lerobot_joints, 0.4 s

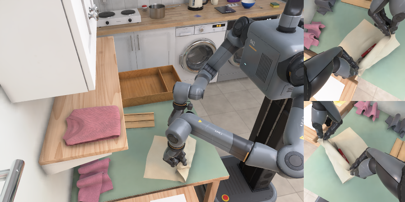R joints 27 14 -47 105 30 -95 65, 454 60 914, -48 23 -85, 87 6 -48, 0, tips 15 41 124, 24 49 124, 6 53 126, -12 46 120. L joints 32 50 -40 104 61 -89 15, 504 218 914, -50 23 -83, -71 45 55, 0, tips 14 -39 124, 24 -49 125, 6 -51 127, -14 -42 56. Torso joints 736. Base. Camera 681 720 1699, -9 -76 -64, -99 16 -5
{"right_j1.pos": 27.2, "right_j2.pos": 13.8, "right_j3.pos": -46.9, "right_j4.pos": 104.6, "right_j5.pos": 30.0, "right_j6.pos": -94.7, "right_j7.pos": 65.3, "right_grip.pos": 0, "right_thumb_x.pos": 15.2, "right_thumb_y.pos": 40.7, "right_thumb_z.pos": 124.2, "right_index_x.pos": 23.7, "right_index_y.pos": 49.2, "right_index_z.pos": 124.5, "right_middle_x.pos": 5.6, "right_middle_y.pos": 52.6, "right_middle_z.pos": 126.3, "right_ring_x.pos": -12.5, "right_ring_y.pos": 45.6, "right_ring_z.pos": 119.7, "left_j1.pos": 31.8, "left_j2.pos": 50.0, "left_j3.pos": -40.4, "left_j4.pos": 103.8, "left_j5.pos": 61.1, "left_j6.pos": -89.0, "left_j7.pos": 15.4, "left_grip.pos": 0, "left_thumb_x.pos": 14.2, "left_thumb_y.pos": -39.2, "left_thumb_z.pos": 124.1, "left_index_x.pos": 23.7, "left_index_y.pos": -49.5, "left_index_z.pos": 124.6, "left_middle_x.pos": 5.6, "left_middle_y.pos": -51.2, "left_middle_z.pos": 126.6, "left_ring_x.pos": -13.5, "left_ring_y.pos": -42.4, "left_ring_z.pos": 56.3, "t1.pos": 736.1, "forward.pos": 0.0, "left.pos": 0.0, "turn_left.pos": 0.0}

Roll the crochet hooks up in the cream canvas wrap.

{"right_j1.pos": 28.8, "right_j2.pos": 12.7, "right_j3.pos": -43.5, "right_j4.pos": 98.4, "right_j5.pos": 35.7, "right_j6.pos": -94.3, "right_j7.pos": 62.3, "right_grip.pos": 0, "right_thumb_x.pos": 18.8, "right_thumb_y.pos": 62.7, "right_thumb_z.pos": 115.6, "right_index_x.pos": 22.8, "right_index_y.pos": 38.3, "right_index_z.pos": 120.1, "right_middle_x.pos": 5.6, "right_middle_y.pos": 44.5, "right_middle_z.pos": 121.9, "right_ring_x.pos": -12.5, "right_ring_y.pos": 45.6, "right_ring_z.pos": 119.7, "left_j1.pos": 37.1, "left_j2.pos": 45.2, "left_j3.pos": -43.5, "left_j4.pos": 94.1, "left_j5.pos": 62.8, "left_j6.pos": -92.2, "left_j7.pos": 13.3, "left_grip.pos": 0, "left_thumb_x.pos": 18.6, "left_thumb_y.pos": -58.6, "left_thumb_z.pos": 117.1, "left_index_x.pos": 22.8, "left_index_y.pos": -39.3, "left_index_z.pos": 120.2, "left_middle_x.pos": 5.6, "left_middle_y.pos": -39.7, "left_middle_z.pos": 120.3, "left_ring_x.pos": -13.4, "left_ring_y.pos": -42.1, "left_ring_z.pos": 56.9, "t1.pos": 736.1, "forward.pos": 0.0, "left.pos": 0.0, "turn_left.pos": 0.0}
